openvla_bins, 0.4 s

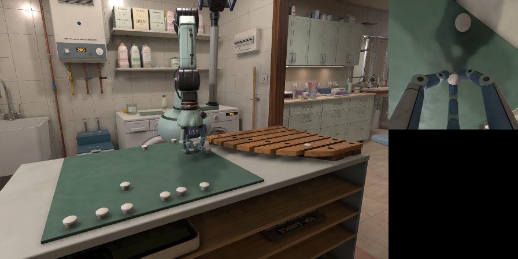R -13 74 823, 3 98 21, 44 18 -88, 20, tips 0 -17 146, 17 10 146, -15 9 146. Base. Camera 294, -3 -98 -21

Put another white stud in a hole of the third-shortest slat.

174 93 133 128 128 128 9 128 128 128 128 128 128 128 128 128 128 128 128
